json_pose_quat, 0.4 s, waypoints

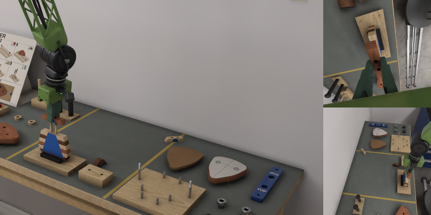R 632 123 159, -1 14 -99, -99 -11 0, 17. Base. Camera -346 -1028 883, 74 53 -41, 60 -80 4
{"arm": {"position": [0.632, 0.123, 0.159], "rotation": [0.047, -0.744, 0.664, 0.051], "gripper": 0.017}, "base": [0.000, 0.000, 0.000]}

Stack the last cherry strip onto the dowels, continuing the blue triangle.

{"arm": {"position": [0.632, 0.123, 0.138], "gripper": 0.000}}
